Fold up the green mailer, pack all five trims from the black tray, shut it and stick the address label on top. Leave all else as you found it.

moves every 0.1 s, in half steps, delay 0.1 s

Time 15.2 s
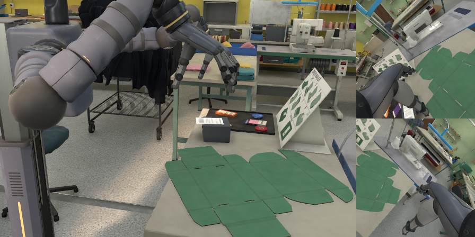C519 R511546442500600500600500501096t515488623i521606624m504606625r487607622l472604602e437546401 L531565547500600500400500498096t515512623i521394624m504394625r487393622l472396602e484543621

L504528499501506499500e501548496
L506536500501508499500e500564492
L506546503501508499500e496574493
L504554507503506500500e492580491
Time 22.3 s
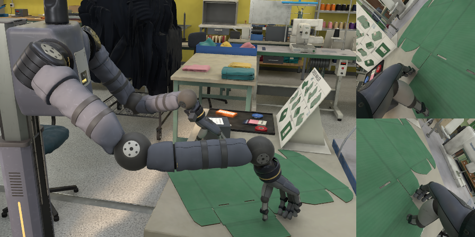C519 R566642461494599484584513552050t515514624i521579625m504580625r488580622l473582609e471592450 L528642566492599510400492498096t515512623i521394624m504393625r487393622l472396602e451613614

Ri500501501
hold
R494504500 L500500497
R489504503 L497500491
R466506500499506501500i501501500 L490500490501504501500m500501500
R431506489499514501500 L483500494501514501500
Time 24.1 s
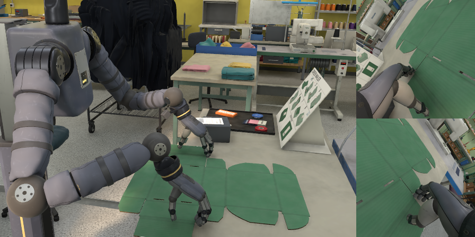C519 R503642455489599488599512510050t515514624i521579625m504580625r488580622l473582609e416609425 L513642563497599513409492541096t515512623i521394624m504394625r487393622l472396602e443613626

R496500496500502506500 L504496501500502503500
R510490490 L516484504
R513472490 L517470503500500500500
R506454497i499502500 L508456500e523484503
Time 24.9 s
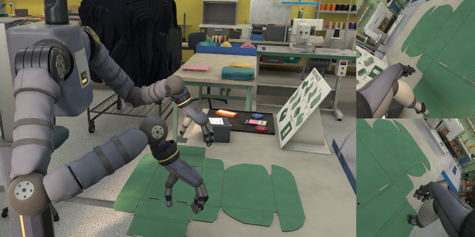C519 R502630454487598488599514509050t515514624i521579626m504580625r488580622l473582609e418606422 L515629563497599513410492542096t515512623i521395624m504394625r487393622l472396602e448609626

L500498500
hold
hold
B500500502
L500500500 B500500508
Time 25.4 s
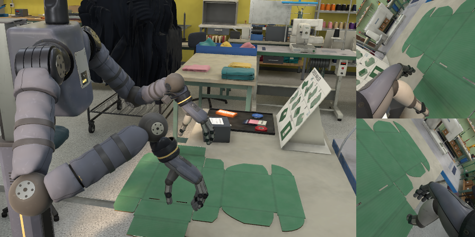C519 R502629454487598488599514509050t515514624i521579626m504580625r488580622l473582609e419606422 L514629563497599513410491542096t515512623i521395624m504394625r487393622l472396602e449608626

B500500513
B499500509
B492500503
B477500500
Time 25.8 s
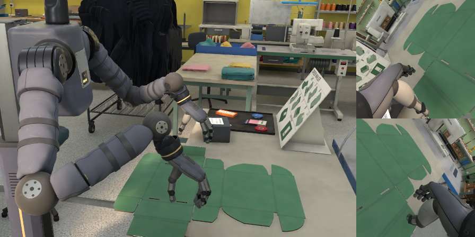C519 R504629457487598488598514511050t515514624i521579626m504580625r488580622l473582609e421606423 L513629566496599513409491540096t515512623i521395624m504394625r487393622l472396602e447608627

B462500500
B454500500
B453500500
B460500500
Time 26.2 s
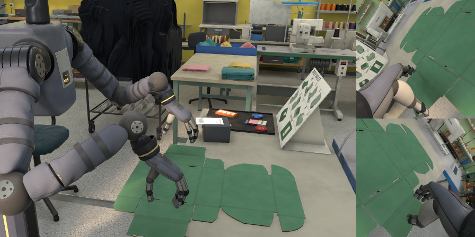C519 R487629457487598488598514511050t515514624i521579626m504580625r488580622l473582609e407606422 L496628565496599513409492540096t515512623i521395624m504394625r487393622l472396602e432608627

B473500500
B489500498
B498500488
B501500471
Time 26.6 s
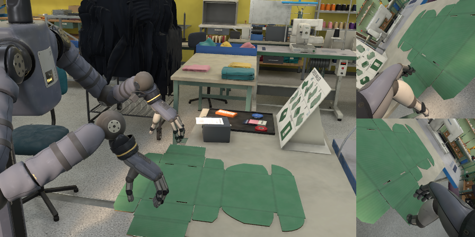C519 R476628456488599488598514511050t515514624i521579626m504580625r488580622l473582609e394606422 L486628564497599513409492540096t515512623i521395624m504394625r487393622l472396602e420609626

L500500497 B501500454
B500500446
R496500496 B500500449
L500500500 B500500461
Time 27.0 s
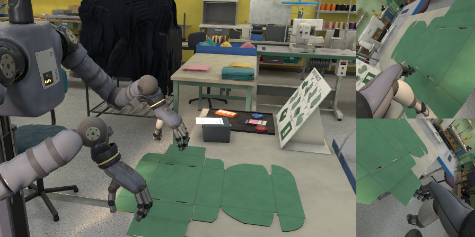C519 R465629440486598490599514497050t515514624i521579626m504580625r488580622l473582609e381606419 L490628546498599513415491552096t515512623i521395624m504394625r487393622l472396602e431609619

B500500479
R501498504
R501498504 L500500506
L500500503
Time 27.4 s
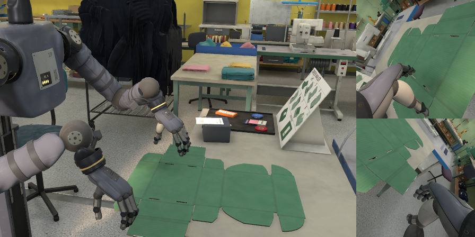C519 R460629435485598491599514492050t515514624i521579626m504580625r488580622l473582609e372606418 L491629539499599514418491557096t515512623i521395624m504394625r487393622l472396602e438609613

hold
hold
hold
R518500507506490492500r500498500l500497500 L495514480492496500500
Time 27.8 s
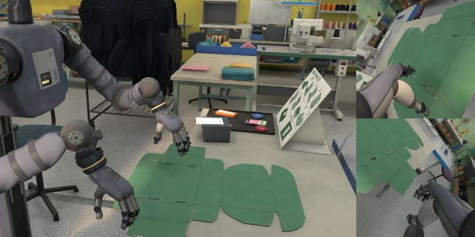C519 R460629435485598491599514492050t515514624i521579626m504580625r488580622l473582609e372606418 L491629540499599514418491557096t515512623i521395624m504394625r487393622l472396602e437609613

R537500514510480482500t500505500i500497500m500499500 L490530462484492498500
R544500516513478479500t500502500i500498500m500497500r500498500 L488542456483492497500
R545502515514476478500t500506500i500497500m500498500 L490546462483492497500
R547502516514474475500t500499500i500499500m500498500 L495548477
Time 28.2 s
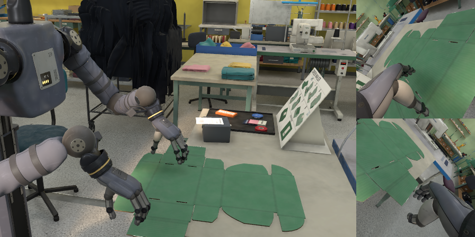C519 R468629438498600497600502507046t515517624i521577626m504578625r488578622l473579609e372607419 L489636532500600503415498553096t515512623i521395624m504394625r487393622l472396602e433613611

R547502516513476476500t500499500 L497542491
R547500516513476476500t500498500 L497526500497500491500
R547500516514476475500 L496510501496500484500
R547502516514476475500 L496502501497500483500
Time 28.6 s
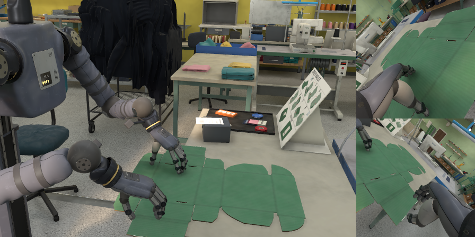C519 R480629442516598509595482525045t515517624i521576626m504577625r488578622l473579609e374608420 L488643530504600499415504552096t515512623i521395624m504394625r487393622l472396602e428616610

R548504515514476478500 L496502501497500483500
R548504515514476478500 L496504501497500480500
R548502515513476476500 L496506501497500483500
R548502515513476476500 L496502501499500490500
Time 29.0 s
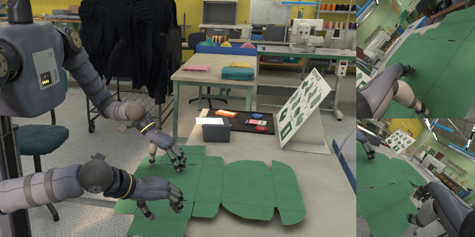C519 R491630446530593523584463539045t515517624i521576626m504577625r488578622l473579609e379609422 L488643530518598497416516552096t515512623i521395624m504394625r487393622l472396602e422618613

R548502515513476476500
R548504515513476476500
R549504513513476476500
R549504516513476476500
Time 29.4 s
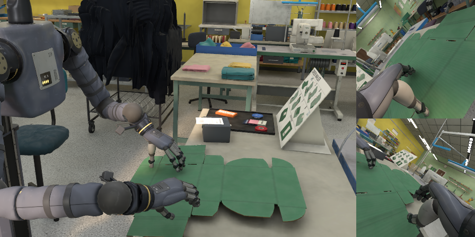C519 R502630450540583539568445548045t515517624i521576626m504577625r488578622l473579609e389612427 L487643530520598497417519552096t515512623i521395624m504394625r487393622l472396602e421618614

R549504516512476477500
R551506515512476477500
R552512516512478480500
R544520516509484486500
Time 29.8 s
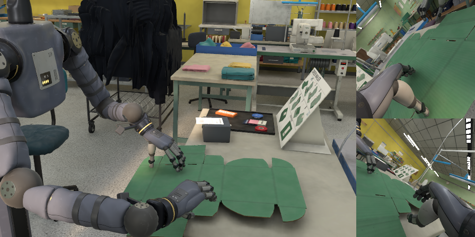C519 R513631454545571555547429553045t515517624i521576626m504577625r488578622l473579609e406610435 L487643530520598497417519552096t515512623i521395624m504394625r487393622l472396602e421618614

R535526513504492493500
R528530512
R524530513
R517520520
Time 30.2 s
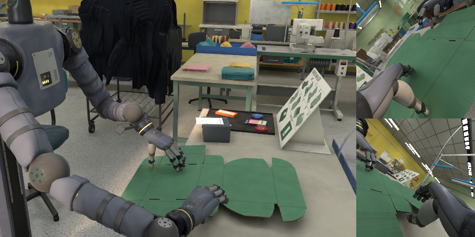C519 R521636457545566560540425553045t515517624i521576626m504577625r488578622l473579609e422602441 L487643530520598497416519552096t515512623i521395624m504394625r487393622l472396602e421618614

R511506528
R507502533
R505500531 L500500500
R504500518 L503500500500500508500
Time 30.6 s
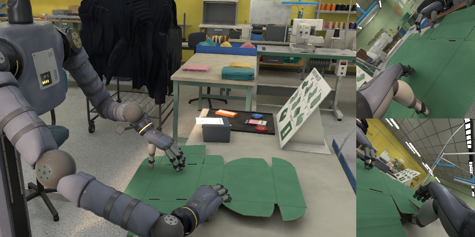C519 R523638463545567559541426553045t515517624i521576626m504577625r488578622l473579609e425602444 L487643530520598497416519552096t515512623i521395624m504394625r487393622l472396602e421618614

L506498500501500518500
R500500500 L507496499504500521500
L506494497504502521500
L507482496503508517500
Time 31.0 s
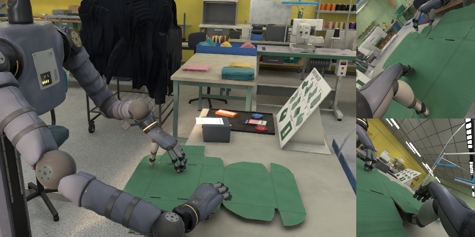C519 R524638465545567559541426553045t515516624i521576626m504577625r488578622l473579609e424603445 L488643530507600499415507552096t515513623i521395624m504394625r487393622l472396602e425617612

L509470492501514510500
L514478486501524504500
L516492482500534503500
Rt500501501 L517500480501538501500
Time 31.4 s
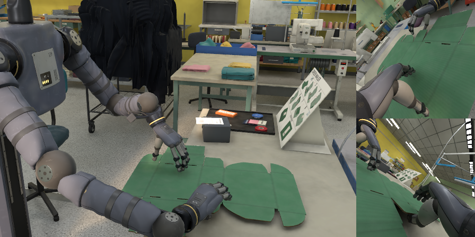C519 R524638465545567559541426553045t515516624i521576626m504577625r488578622l473579609e424603445 L490639527500600500423500564096t515513623i521395624m504394625r487393622l472396602e432613610

L519500482500538500500
L517500480500536500500
L517502480500536500500
L517502480500538500500
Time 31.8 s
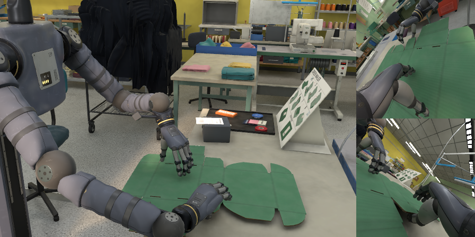C519 R524638464545567559541426553045t515517625i521576626m504577625r488578622l473579609e424603445 L494639523500600502445499583096t515513623i521395624m504394625r487393622l472396602e439609609

Rt500500499 L517502480499538501500
L516506482499534501500
R501496501497500500500t500501499i500495500m500496500r500496500l500496500 L514512483500530500500
R500484511486498500500t500501500i500489500m500488500r500488500l500489500 L509524489500518500500
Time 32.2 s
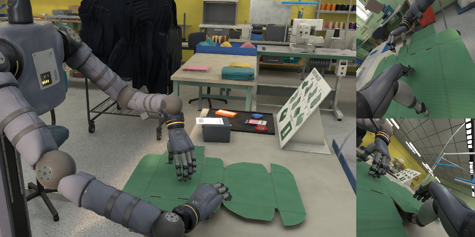C519 R524638465545567559541426553045t515517624i521576626m504577625r488578622l473579609e424603445 L498640519499600502470498595096t515513623i521395624m504394625r487393622l472396602e446604605

R497470523476498501500t500505500i500498500m500499500r500494500l500495500 L503534497500506500500
R495466530470496504500t501511499i500498499m500501500l500498500 L499524501m500499500
R500474531467494504500t502517497i500498498m500503499
R505484528467494504500t502516497 L499520504
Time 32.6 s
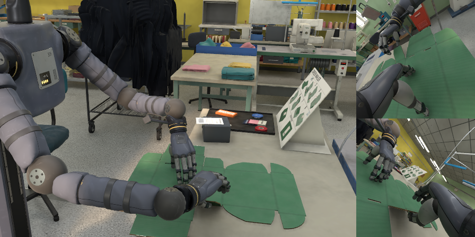C519 R523632469542578546541438567035t515522624i521571625m504573625r488571622l473573609e420606443 L499643517501600499475501597096t515513623i521395624m503395624r487393622l472396602e446604603

R507488530469494505500t501515497i500493499m500495499r500497500l500497500 Lm501498502
R507488533467492507500i500494500m500495500r500495500l500495500 L497518503
R507492535467492507500t500508498i500494499m500495499r500495500l500495500 Lm500497502
R507498541467492507500t501506498i500495499m500495499r500495500l500495500
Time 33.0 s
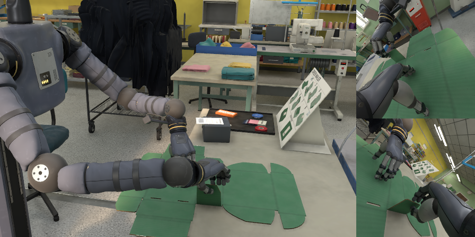C519 R524630475537589527539459583014t516537622i521563624m504569624r488567622l473569609e422603441 L499643518501600499475502597096t515513623i521395624m504395625r487393622l472396602e446605603

R508504545470492507500t501506498i500496499m500495499r500495500l500496500
R509508544473494507500i500497500m500497500
R510516541476496504500t500501501i500499501l500497500 Lm500496501
R508522540483496503500t500495502i500503501m500500501r500498500
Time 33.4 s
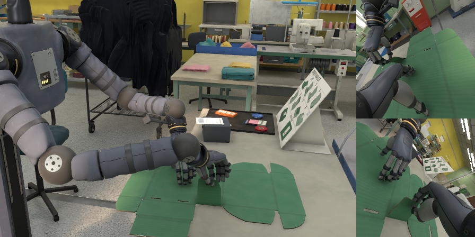C519 R525631484531595508536481591006t516540620i521558623m504565624r488562622l472565609e427599444 L499643518501600498475502597096t515513623i521395624m504395625r487393622l472396602e446605603

R507524535487498504500i500502501r500498500l500497500
R507530530491498503500t500496502i500502501m500499501r500498500
R507530521493500501500t500497501r500498500 Lm500496500
R504520510t500492502i500504501m500501501r500506500l500506500 Lm500495500
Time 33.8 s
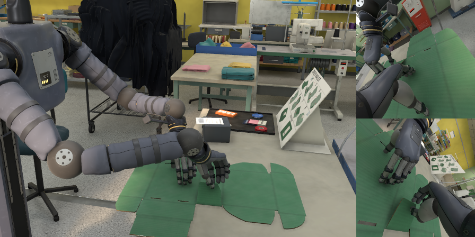C519 R526637492529596499534490593013t515535623i521561625m504564625r488560622l472562609e431598449 L499643518501600498475502597096t515512623i521395624m504395626r487393622l472396602e446605603

R503506500t500493502i500502501m500499500r500504500l500504500
R500494486501500499500t500494502
R499484476t500499501m500499500r500499500l500499500
R496482470503500500500t500502500i500498500m500498500e493494473
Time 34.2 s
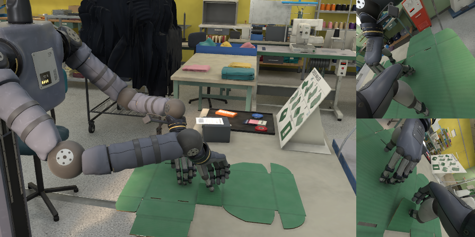C519 R526636491530595498535491593021t515528625i521564626m504564625r488564622l472566609e431598450 L499643518501600498475502597096t515512623i521395624m504394625r487393622l472396602e446605604

R498484466503500500500t500503499 Lm500495500
R498490463503500503500
R499494465503502506500t500502500i500498500r500497500l500497500
R500500466503502509500t501506499i500496499m500499500r500498500l500498500
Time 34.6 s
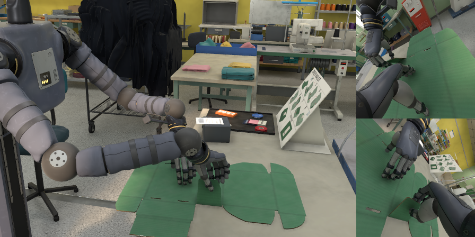C519 R525633484529596500535490593016t515531624i521562626m504562625r488563622l472565609e429597444 L499643518501600498475502597096t515512623i521395624m504394625r487393622l472396602e446605604

R500508469501500510500t501512497i500494498m500498499
R500516475498500513500t501517495i500491497m500496498
R500520480498500513500t499498501i500502501m500499500 Lm500494500
R502514490500498508500t499492503
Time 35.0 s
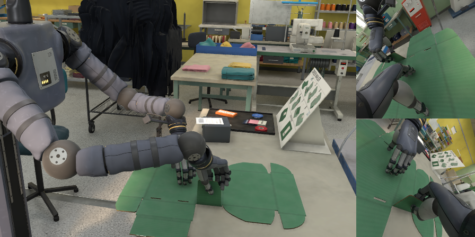C519 R524634478521598500537492593001t515542622i521555624m504560624r487562622l472563609e430595443 L499643518501600498475502597096t515512623i521395624m504394625r487393622l472396602e446605604

Rt500490503i500506502
Ri500502500
Rt500505500i500494500m500496500r500495500l500496500
Rt500508499m500495500r500494500l500495500
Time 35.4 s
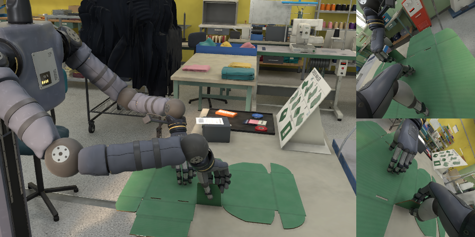C519 R524636477519598500536493593014t515532625i521561626m504560625r488561622l472563609e432594444 L499643518501600498475502597096t515512623i521395624m504394625r487393622l472396602e446605604

Ri500494500m500495500r500494500l500495500
R503504497t500502499i500494499m500495500r500499499l500495500
Rm500495500l500495500
Rt500504499i500498499m500500499r500498499l501494500 Lt499499500
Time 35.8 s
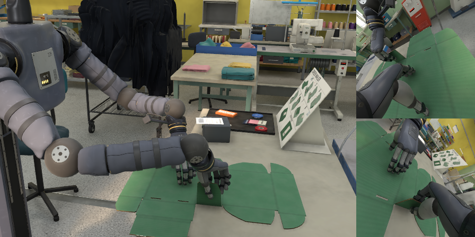C519 R524636477519598500536493593003t515535625i521553626m504554625r487557622l472556609e432594443 L499643518501600499475502597096t515512623i521395624m504394625r487393622l472396602e446605604

Rt501511497i500497499m500500499r500499500
Rt502517494i500495497m500499498 Lm500494500
Rt502519493i499493497m500496498r501497499
Rr501495498
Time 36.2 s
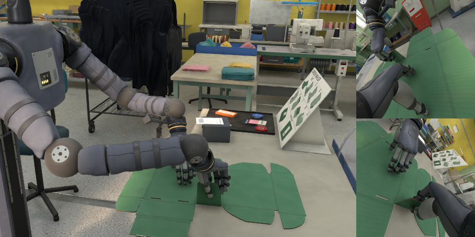C519 R524636477519598500536493593000t515538624i521550624m504555625r487558622l473551609e432594443 L499643518501600499475502597096t515512623i521395624m504394625r487393622l472396602e446605604

R503502500m500495498
Lt501500500
Rr500496498 Lm500493500
hold
hold
R504504499
R506504497
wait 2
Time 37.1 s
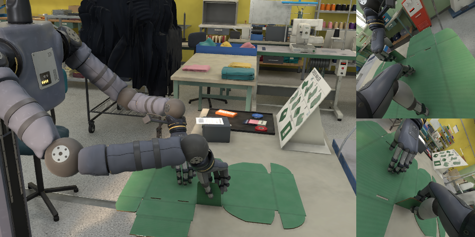C519 R524636477519598500536493593000t514538624i520550624m503554625r487558622l473551609e432594444 L499643518501600499475502597096t515512623i521395624m504389625r487393622l472396602e446605603

Lm500499500
Lm499500500
Lm500501500
Lm500502501
Lm500503501
R499498501492502494500 Lm500504502
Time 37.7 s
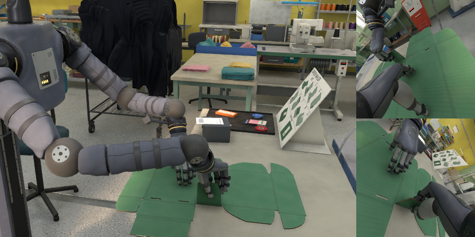C519 R524636477519598500536493593000t514538624i520550624m503554625r487558622l473551609e432594444 L499643518501600499475501597096t515512623i521395624m504389624r487393622l472396602e446605603

R490492507482500484500
R482488510479498476500 Lt500499500m500505502
R479488510483500469500 Lm500505502
R476490510488500467500 Lt500498500m500506502
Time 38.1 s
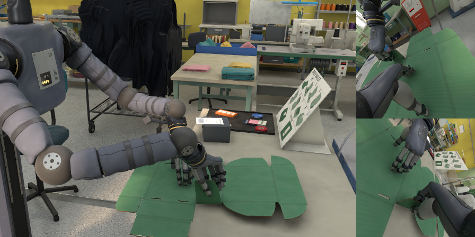C519 R521634478532594488535500594000t514538624i520550624m503554625r487558621l473551609e427597440 L499643517501600499475502597096t515513622i521395624m504390624r487393622l472396602e446605603

R476490510489500466500 Lt500497500
R479492510488500465500 Lm499506502
R477494511488500465500 Lt500497500m498506502
R476494512488500465500 Lt500498501m497507503
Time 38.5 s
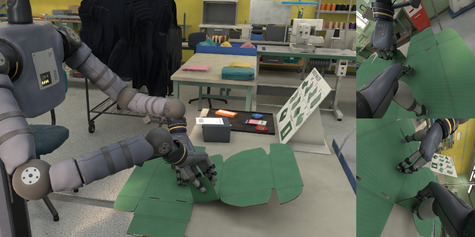C519 R518633479555581479535500594000t514538624i520550624m503554625r487557621l473551609e415604435 L498643517501600498476502597096t515510622i521395624m506392624r487393622l472396602e446605603

R473496512489500466500
R462498512493500479500
R450500512499500496500 Lm497507502
R452508511504500510500t503516494i500492496m501496498r501498500 Lm496505502
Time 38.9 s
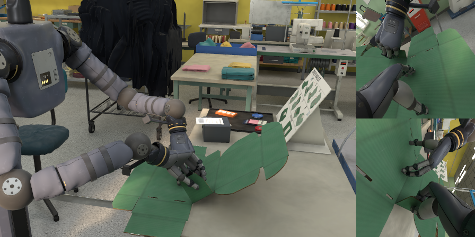C519 R511631481570567474535500594000t514538624i520551625m503554625r487556621l473551609e404610433 L498643517501600498476502597096t515509623i521395624m506394626r487393622l472396602e446605603

R460518508508500520500 Lt500499500
R469528505508500523500 Lm495503502
R473534504505500520500t507515495i499490496 Lm495503501
R482532501504500516500 Lt500501500
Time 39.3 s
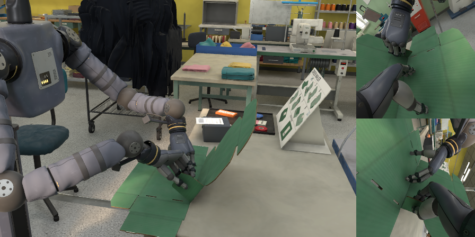C519 R503633482562575478535499594000t510540623i521552625m504553624r488555621l473551609e400610431 L498643517501600498476502597096t515508623i521395624m505395626r487393622l472396602e446605603

R492526500t509515495 Lt500503500m495503501
hold
Rm500497499r500499500l503498499 Lt500503499
Lt500503499m496502501
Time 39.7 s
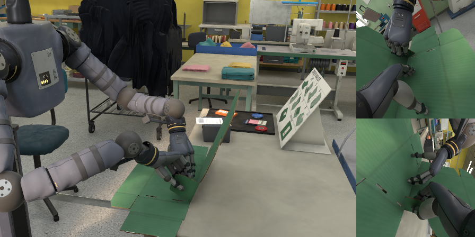C519 R501635483560577479535499594000t512539624i520552625m504553624r488555621l471552610e400610430 L498643517501600498476502597096t515511623i521395624m504395626r487393622l472396602e446605603

R500522497t508519493i500487494
R500528497t509528487i500482491m500494497r500497499
R500530497t509529486i500481491 Lt500500501
R500530497499500507500
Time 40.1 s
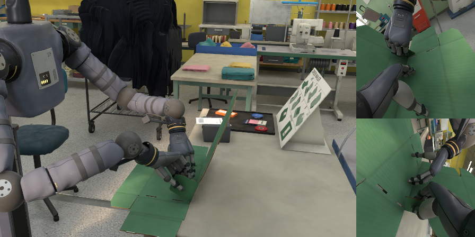C519 R501635483560577479535499594000t512540624i520552625m504552624r488553621l471552609e400610430 L498643517501600498476502597096t515513622i521395624m504394625r487393622l472396602e446605603

Ri500481491l504498499 Lm496502501
Rt510528486
Rt510528487i500480490
R503528494
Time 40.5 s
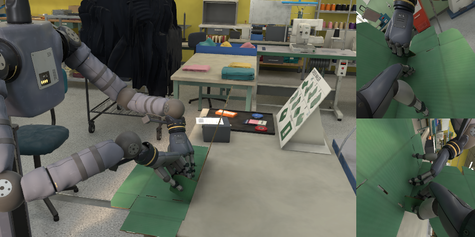C519 R501635483560577478534499594000t513540623i521552625m504552624r488553621l473552609e400610431 L498643517501600498476502597096t515513623i521395624m504394625r487393622l472396602e446605603

R504532493
R504534493m501495498l500498499
R504536493t505529485i499483492m501494497r500498499l499500500
hold
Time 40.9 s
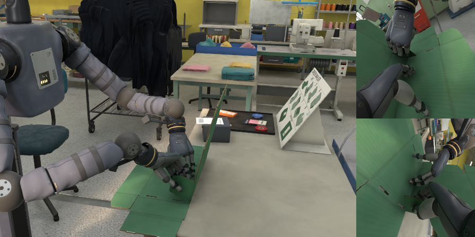C519 R500636484560577479534499594000t514540623i521552625m504552624r488552621l474551609e400610431 L497643517501600499476502597096t515512623i521395624m504393625r487393622l472396602e446605603

R507534490
R509532489
R509534489
R509536489 Lm497503502
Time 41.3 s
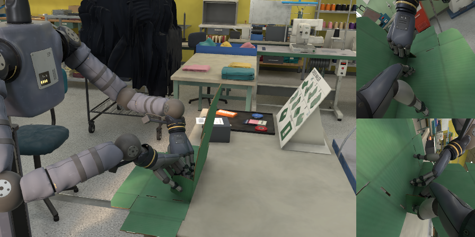C519 R500637484560577479534499594000t512543622i516555626m504554624r488552620l473552609e399611431 L497643517501600499476502597096t515512623i521395624m503393625r487393622l472396602e446605603

R509536489
R510536487
R510536487
hold
